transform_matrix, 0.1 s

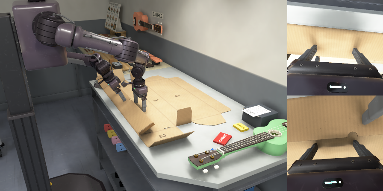R 493 -41 15, 1 0 -100, 1 100 0, 110. L 421 85 40, 44 0 -90, 0 100 0, 110. Base. Camera -23 -1274 683, 37 83 -41, 91 -41 -2
right matrix: -1.000 0.009 0.013 0.493 0.009 1.000 0.000 -0.041 -0.013 0.000 -1.000 0.015; gripper: 0.110
left matrix: -0.899 0.001 0.439 0.421 0.000 1.000 -0.004 0.085 -0.439 -0.004 -0.899 0.040; gripper: 0.110
base: 0.000 0.000 0.000

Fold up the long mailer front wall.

right matrix: -1.000 0.001 -0.001 0.488 0.001 1.000 0.002 -0.042 0.001 0.002 -1.000 0.002
left matrix: -0.906 -0.002 0.423 0.427 -0.003 1.000 -0.003 0.087 -0.423 -0.004 -0.906 0.028
